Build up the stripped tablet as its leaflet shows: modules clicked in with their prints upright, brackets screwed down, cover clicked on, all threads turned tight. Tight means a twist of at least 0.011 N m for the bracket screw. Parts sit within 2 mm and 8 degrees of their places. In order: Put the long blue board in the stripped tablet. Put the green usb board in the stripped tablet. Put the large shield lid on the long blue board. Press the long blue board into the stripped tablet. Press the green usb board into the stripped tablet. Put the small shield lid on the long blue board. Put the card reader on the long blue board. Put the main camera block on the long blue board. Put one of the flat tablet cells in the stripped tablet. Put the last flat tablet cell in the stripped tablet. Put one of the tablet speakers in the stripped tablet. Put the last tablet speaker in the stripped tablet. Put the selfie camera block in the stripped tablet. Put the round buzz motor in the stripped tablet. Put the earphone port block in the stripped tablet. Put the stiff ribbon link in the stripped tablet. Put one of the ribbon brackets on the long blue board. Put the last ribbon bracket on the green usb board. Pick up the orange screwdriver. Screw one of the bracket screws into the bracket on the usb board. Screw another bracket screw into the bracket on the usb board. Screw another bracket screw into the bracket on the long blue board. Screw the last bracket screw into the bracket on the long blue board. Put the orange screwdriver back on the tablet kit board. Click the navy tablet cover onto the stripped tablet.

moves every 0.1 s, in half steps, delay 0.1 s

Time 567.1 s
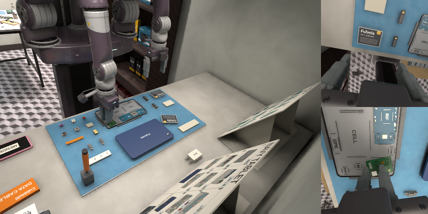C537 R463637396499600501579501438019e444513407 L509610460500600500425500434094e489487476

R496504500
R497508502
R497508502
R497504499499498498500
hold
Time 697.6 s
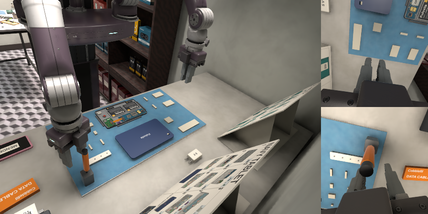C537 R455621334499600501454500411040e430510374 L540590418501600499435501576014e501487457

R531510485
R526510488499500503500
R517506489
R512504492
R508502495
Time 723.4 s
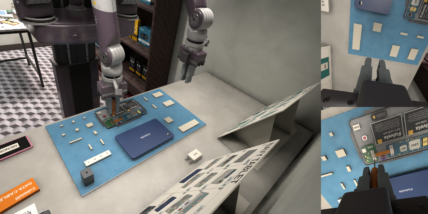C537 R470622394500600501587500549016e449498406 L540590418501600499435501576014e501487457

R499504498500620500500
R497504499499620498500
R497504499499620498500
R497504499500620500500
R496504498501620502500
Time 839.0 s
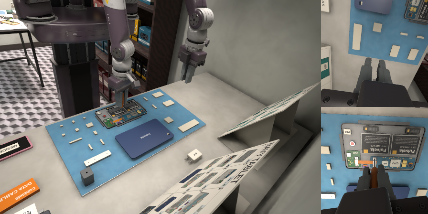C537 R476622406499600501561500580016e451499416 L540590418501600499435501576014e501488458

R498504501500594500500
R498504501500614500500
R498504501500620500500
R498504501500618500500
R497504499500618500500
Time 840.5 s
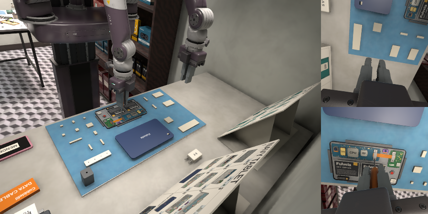C537 R477622405499600500437499422016e452499416 L540590418501600499435501576014e501488458

R494504499499618498500
R494502499500620500500
R494504499502620499500
R494504502500620500500
R494504502500618500500
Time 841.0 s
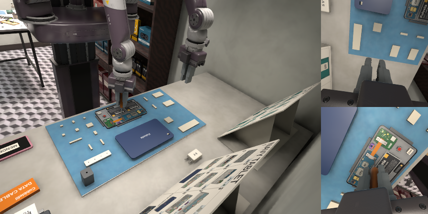C537 R477622405499600501403499523016e451499415 L540590417501600499435501576014e501488458

R494504502499618498500
R494504502499620498500
R497504502500620500500
R497504502500618500500
R497502502500610500500
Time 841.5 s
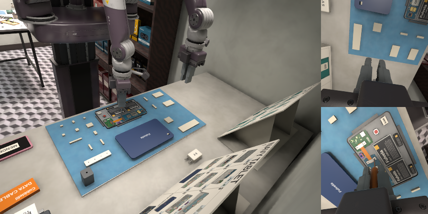C537 R476622405499600500478499598016e451499415 L540590418501600499435501576014e501488458

R496498500499570498500
R496494500499518498500
R496494500500454500500
R496498500500406500500
R497500499502386499500
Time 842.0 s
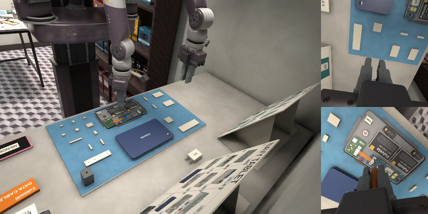C537 R476621405499600500494500600016e451498416 L540590418500600499435501576014e501488458

R497500499502382499500
R499500498500382500500
R499500498500382500500
R498500501500382500500
R497500502500384500500
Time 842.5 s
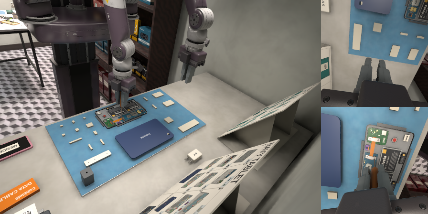C537 R477621405499600501408499539016e451498416 L540590417500600499435501576014e501488458

R496500500500382500500
R497500499500380500500
R498500501500382500500
R497500502500382500500
R497500502500382500500
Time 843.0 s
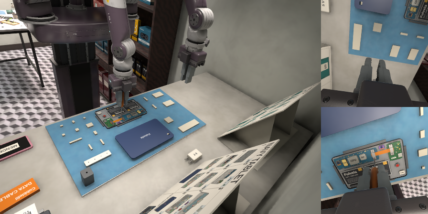C537 R477621405499600500425499434016e451498416 L540590417501600499435501576014e501488458

R497500502500382500500
R497500502500382500500
R497500502500380500500
R497500502500382500500
R494500502500382500500
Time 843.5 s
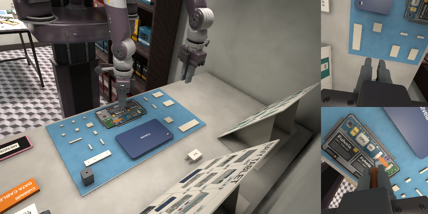C537 R477621406499600500527500404016e451498416 L540590418500600499435501576014e501488458

R494500502500382500500
R496500500499382498500
R496500500499382498500
R496500500500382500500
R496500500500382500500
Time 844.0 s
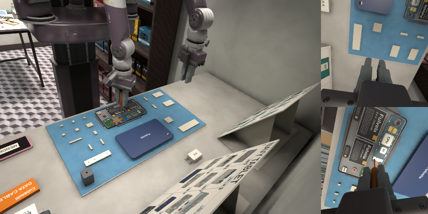C537 R477621406499600500599501483016e451498416 L540590418500600499435501576014e501488458

R494500499500384500500
R494500499500382500500
R494500499500390500500
R496500500502432499500
R496500500502478499500
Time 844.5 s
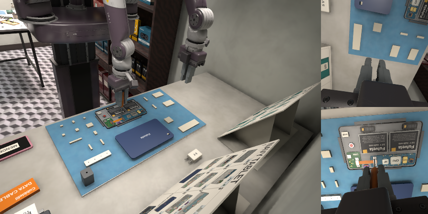C537 R476621406499600500564500577016e451498416 L540590418500600499435501576014e501488458

hold
hold
R498500501500500500500
hold
R496502500
R496506500
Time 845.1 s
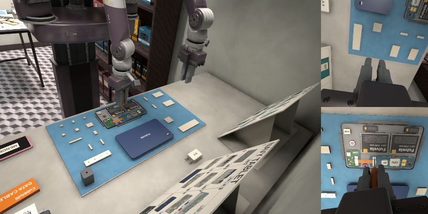C537 R477621406499600501561500580016e451498416 L540590418500600499435501576014e501488458

R496508500500498500500
R496506500
R496504500499508498500
R496504500499550498500
R498504501500594500500
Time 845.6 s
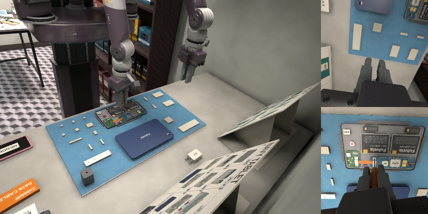C537 R476622406499600500562500578016e451499416 L540590418501600499435501576014e501488458

R498504501500616500500
R498504501500618500500
R497504499500620500500
R497504499500618500500
R497504499499620498500
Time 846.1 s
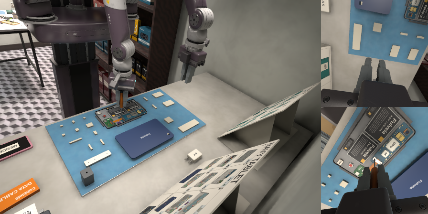C537 R477622406499600500599501489016e452499416 L540590418501600499435501576014e501488458

R497504499500620500500
R497504499500618500500
R497504499500620500500
R496504498500618500500
R494504499501620497500
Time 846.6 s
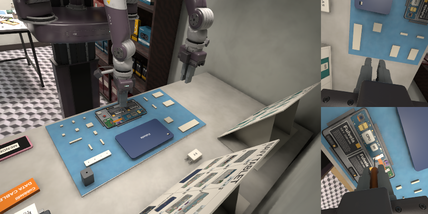C537 R477622406499600500533500406016e452499416 L540590418501600499435501576014e501488458

R494504499499620498500
R494504499500618500500
R494504499500620500500
R494504499502620499500
R494504499502618499500
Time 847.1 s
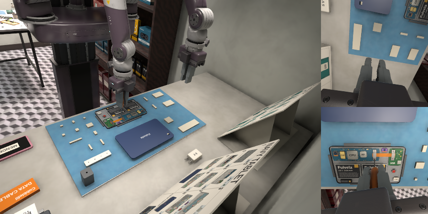C537 R477622405499600500429499430016e451499416 L540590418501600499435501576014e501488458

R496504500500618500500
R494504502500618500500
R494504502499620498500
R494504502499620498500
R494504502500620500500
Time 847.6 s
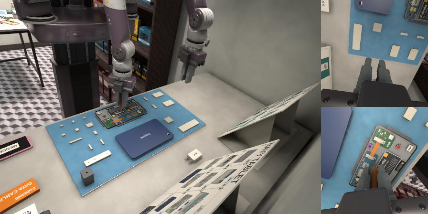C537 R477622405499600500406499533016e451499416 L540590418501600499435501576014e501488458

R496504500502620499500
R494504502502620499500
R495504503499620498500
R495502503498610501500
R497498502500570500500
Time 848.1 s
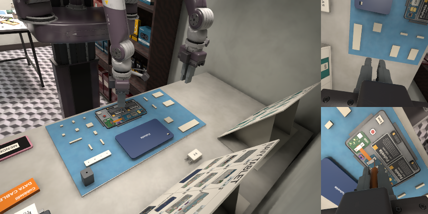C537 R476622405499600501489499599016e451499415 L540590417501600499435501576014e501488458

R496494500500518500500
R496494500500454500500
R497496499500406500500
R497498499500386500500
R497500499502384499500
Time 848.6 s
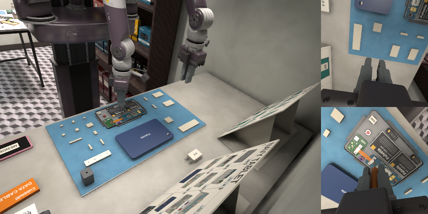C537 R476621405499600500483500599016e451498416 L540590417501600499435501576014e501488458

R497500499502382499500
R499500498500382500500
R497500499500382500500
R497500499500382500500
R498500501500382500500
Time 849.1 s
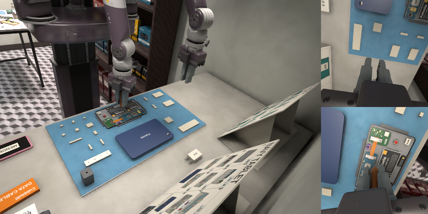C537 R477621405499600500404499528016e451498416 L540590417500600499435501576014e501488458

R498500501500382500500
R497500502500382500500
R497502502500382500500
R497500502500384500500
R498500501500382500500
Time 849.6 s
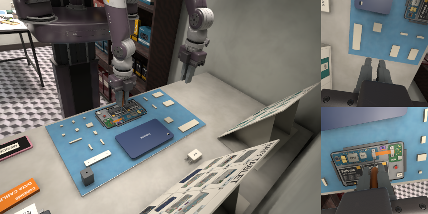C537 R477621405499600500433499426016e451498416 L540590418500600499435501576014e501488458

R497500502500382500500
R496500500500382500500
R496500500500382500500
R497500502500380500500
R495500503500380500500
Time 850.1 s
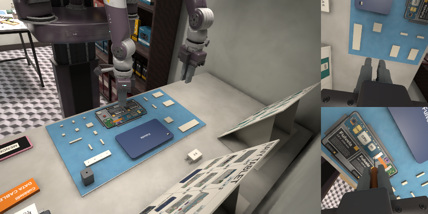C537 R477621406499600500537500407016e451498416 L540590418500600499435501576014e501488458

R494500502500382500500
R494500502500382500500
R496500500500382500500
R494500499500382500500
R494500499502382499500
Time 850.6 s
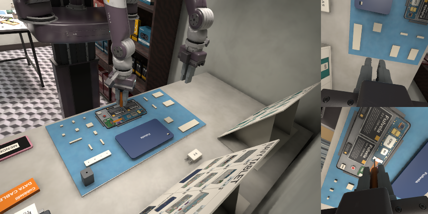C537 R477621406499600500600501494016e451498416 L540590418500600499435501576014e501488458

R494500499502382499500
R496500500499392498500
R496500500499432498500
hold
R496500500500496500500
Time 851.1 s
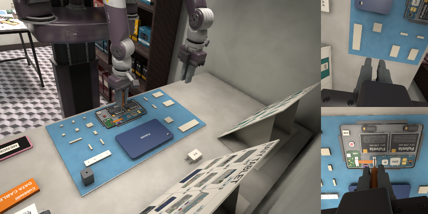C537 R476621406499600500562500579016e451498416 L540590417500600499435501576014e501488458

hold
hold
R496506500
R496510500
hold
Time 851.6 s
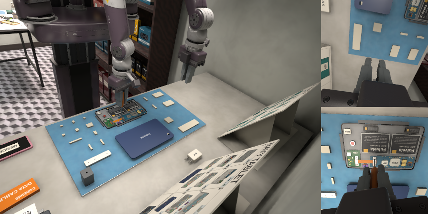C537 R476622406499600500560500580016e451498416 L540590418500600499435501576014e501488458

R497504499500508500500
R498504501502550499500
R498504501502594499500
R498504501500614500500
R498504501500618500500
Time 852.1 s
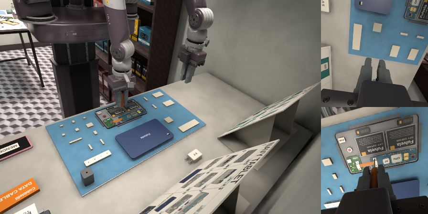C537 R476622406499600501585500553016e451499416 L539590418501600499435501576014e501488458

R498504501499620498500
R497504499499620498500
R499504498500620500500
R499504498500620500500
R497504499500620500500
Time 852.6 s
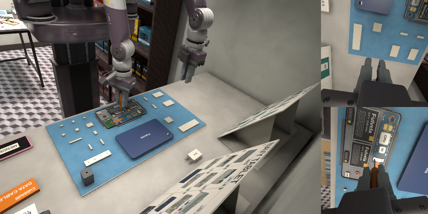C537 R477622406499600500585501447016e452499416 L540590418501600499435501576014e501488458

R496504498500620500500
R496504498500620500500
R494504499500620500500
R494504499500620500500
R494504499500618500500
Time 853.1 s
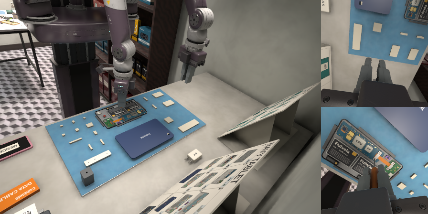C537 R477622405499600500488500401016e452499416 L540590418500600499435501576014e501488458

R494504499500620500500
R494504499500620500500
R493504500500620500500
R494504502500618500500
R494504502500618500500
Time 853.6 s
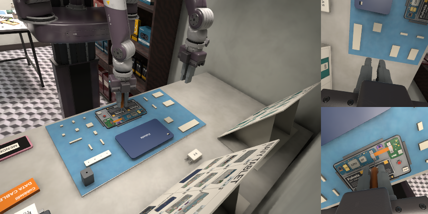C537 R477622405499600500406499467016e452499415 L540590418501600499435501576014e501488458

R494504502500620500500
R494504502502620499500
R494504502502620499500
R494504502500620500500
R495504503500620500500
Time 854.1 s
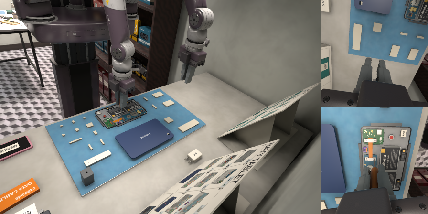C537 R476622405499600501429499571016e451499415 L540590418501600499435501576014e501488458

R495504503500618500500
R497502502500610500500
R497498502500570500500
R497494502500516500500
R497492499500454500500
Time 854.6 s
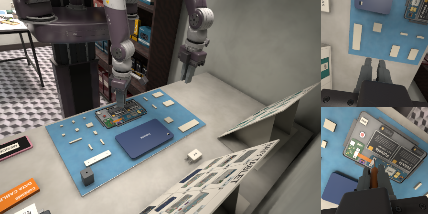C537 R476622406499600500518500598016e452499416 L540591417500600499435501576014e501488458

R497496499500406500500
R494500499502388499500
R494500499502384499500
R497500499500382500500
R498500501500380500500
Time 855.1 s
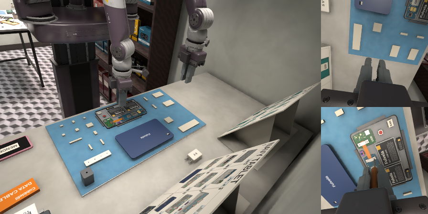C537 R476621405499600501443499582016e451498415 L540590418500600499435501576014e501488458

R498500501500382500500
R497500499500384500500
R497500499500382500500
R498502501500382500500
R498502501500382500500
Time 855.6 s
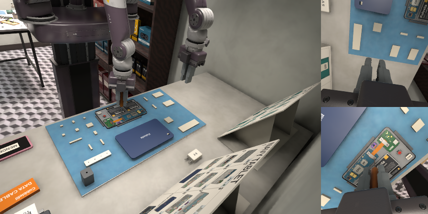C537 R477621405499600500401499483016e451498416 L540590418500600499435501576014e501488458

R498500501500382500500
R497500502500382500500
R497500502500384500500
R496500500500382500500
R496500500500382500500
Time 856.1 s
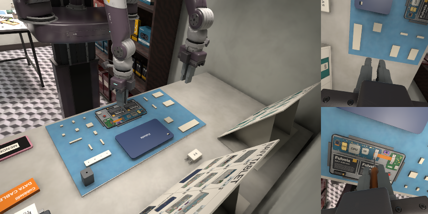C537 R477621405499600500472500404016e452498416 L540590418500600499435501576014e501488458

R497500502500382500500
R495500503500382500500
R494500502500382500500
R496500500500382500500
R496500500500384500500
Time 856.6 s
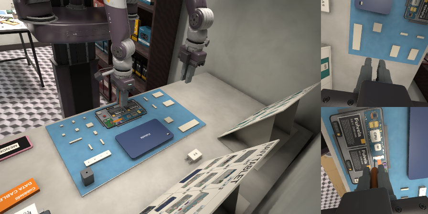C537 R477621406499600500575501434016e452498416 L540590418500600499435501576014e501488458

R496500500500382500500
R496500500500382500500
R496500500501382497500
R496500500501382497500
R494500499500390500500
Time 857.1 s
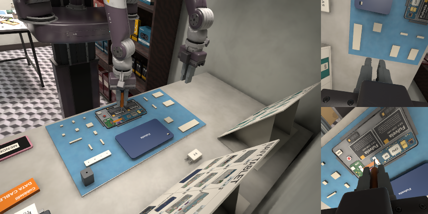C537 R477621406499600500592500538016e451498416 L540590418500600499435501576014e501488458

R494500499500432500500
R496500500500476500500
R496500500500496500500
hold
hold
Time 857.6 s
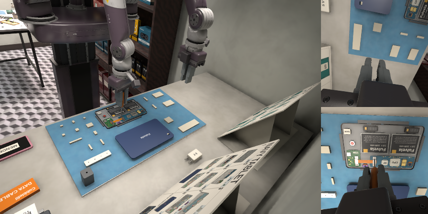C537 R476621406499600501560500580016e451498416 L540590418500600499435501576014e501488458

R496506500
R496510500500498500500
hold
R497502502499508498500
R497504502499550498500
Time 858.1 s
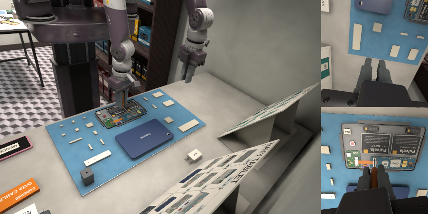C537 R476622406499600500560500580016e452499416 L540590418501600499435501576014e501488458

R498504501502594499500
R498502501502614499500
R498502501500620500500
R498504501500620500500
R498504501500618500500
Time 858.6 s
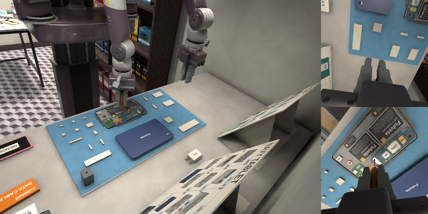C537 R477622406499600500600501500016e452499416 L540590417500600499435501576014e501488458

R497502499500620500500
R497502499502620499500
R497504499502620499500
R497504499500620500500
R497502499500618500500
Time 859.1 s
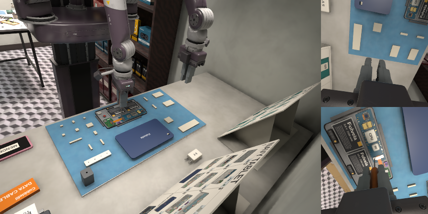C537 R477622406499600500543501410016e452499416 L540590417501600499435501576014e501488458

R497502499500618500500
R494504499500620500500
R494504499500618500500
R494502499500618500500
R494504499500618500500
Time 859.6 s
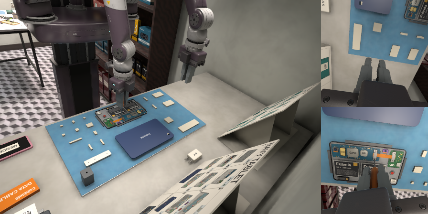C537 R477622405499600500437499422016e452499416 L540590418501600499435501576014e501488458

R494504499500618500500
R493502500500618500500
R493504500500618500500
R494504502500618500500
R494502502500618500500
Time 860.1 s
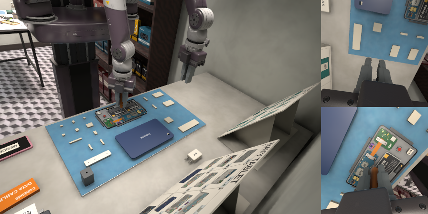C537 R477622405499600501403499523016e452499415 L540590418500600499435501576014e501488458

R494502502500618500500
R494504502500618500500
R495504503500618500500
R495502503500618500500
R497502502500608500500
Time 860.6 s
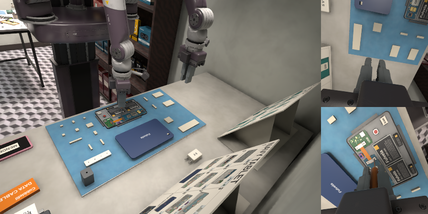C537 R476622405499600501479499598016e452499415 L540590418501600499435501576014e501488458

R497498502500568500500
R496492500500516500500
R497492499500454500500
R497496499500406500500
R497500499500384500500
